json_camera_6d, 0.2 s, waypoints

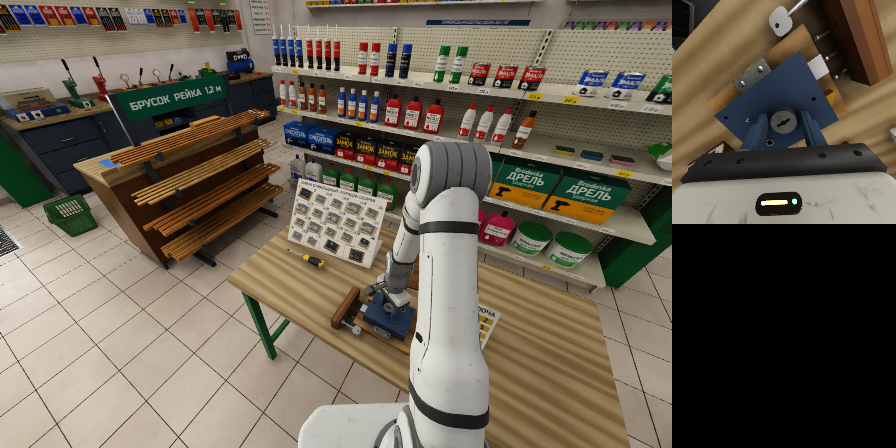R 180 284 837, 0 77 64, -48 -56 68, 46. Base. Camera 824, 0 -77 -64
{"arm": {"position": [0.180, 0.284, 0.837], "rotation": [-0.877, 0.309, -0.369, -0.481, -0.555, 0.679], "gripper": 0.046}, "base": [0.000, 0.000, 0.000]}

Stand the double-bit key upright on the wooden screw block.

{"arm": {"position": [0.180, 0.284, 0.837], "rotation": [-0.877, 0.308, -0.367, -0.480, -0.555, 0.680], "gripper": 0.046}, "base": [0.000, 0.000, 0.000]}
